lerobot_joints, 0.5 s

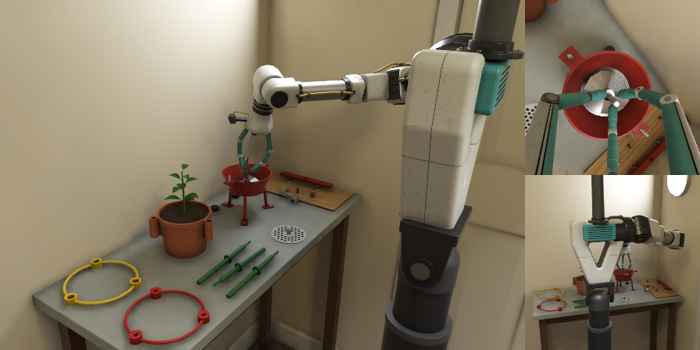R joints 60 57 -71 108 59 -81 121, 620 -331 966, 27 -5 -96, 28 -95 13, 21, tips 0 -18 199, 15 8 199, -14 8 199. Torso joints 466. Base. Camera -114 751 1488, 49 -78 -38, -84 -54 2
{"j1.pos": 60.4, "j2.pos": 57.4, "j3.pos": -70.7, "j4.pos": 107.7, "j5.pos": 58.9, "j6.pos": -80.6, "j7.pos": 121.5, "grip.pos": 12, "thumb_x.pos": 0.0, "thumb_y.pos": -17.8, "thumb_z.pos": 198.7, "index_x.pos": 14.9, "index_y.pos": 8.3, "index_z.pos": 199.4, "middle_x.pos": -13.7, "middle_y.pos": 8.3, "middle_z.pos": 199.1, "t1.pos": 465.5, "forward.pos": 0.0, "left.pos": 0.0, "turn_left.pos": 0.0}

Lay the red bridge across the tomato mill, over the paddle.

{"j1.pos": 61.8, "j2.pos": 58.9, "j3.pos": -69.4, "j4.pos": 110.1, "j5.pos": 60.2, "j6.pos": -82.8, "j7.pos": 122.1, "grip.pos": 18, "thumb_x.pos": 0.0, "thumb_y.pos": -24.2, "thumb_z.pos": 199.5, "index_x.pos": 20.6, "index_y.pos": 11.9, "index_z.pos": 199.4, "middle_x.pos": -21.0, "middle_y.pos": 11.7, "middle_z.pos": 199.2, "t1.pos": 465.5, "forward.pos": 0.1, "left.pos": -0.1, "turn_left.pos": 0.0}
